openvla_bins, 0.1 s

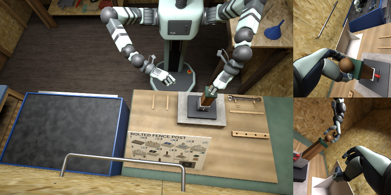R 122 -69 864, 57 62 55, 59 16 -79, 20, tips 14 17 90, 14 62 92, 5 36 62, -8 34 56. L 334 -46 825, 8 37 92, 62 -74 24, 52, tips 12 -7 105, 20 -71 106, 5 -71 106, -9 -36 50. Base. Camera 1136, -9 -38 -92

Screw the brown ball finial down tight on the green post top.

128 128 128 128 128 128 62 128 128 128 128 128 128 128 128 128 128 128 128 128 128 128 126 113 92 172 128 128 128 128 128 128 128 128 128 128 129 130 128 128 128
